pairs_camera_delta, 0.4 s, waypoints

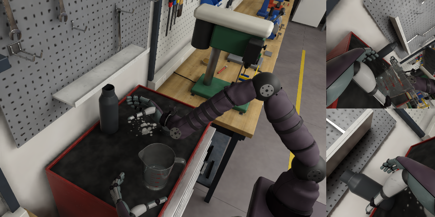R -145 -1 1064, -98 0 -18, -14 -65 74, 114, tips 15 -24 137, 21 109 140, 3 110 140, -13 110 136, -28 107 120. L -64 259 823, 46 -54 71, 88 38 -28, 114, tips 15 41 127, 21 -125 130, 4 -126 130, -13 -126 126, -30 -126 107. Camera 826, 12 -75 -65

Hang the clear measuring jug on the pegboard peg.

R: position x=-40 y=+3 z=-11 grip=-2 thumb thumb_x=+0 thumb_y=+3 thumb_z=+1 index index_x=+0 index_y=-3 index_z=+0 middle middle_x=+0 middle_y=-4 middle_z=+0 ring ring_x=+0 ring_y=-3 ring_z=+0 little little_x=+0 little_y=+2 little_z=-1 | L: position x=+20 y=-24 z=+32 thumb thumb_x=+0 thumb_y=-4 thumb_z=+2 index index_x=+0 index_y=+3 index_z=+1 middle middle_x=+0 middle_y=+0 middle_z=+0 ring ring_x=+0 ring_y=+2 ring_z=+1 little little_x=+0 little_y=+2 little_z=+1
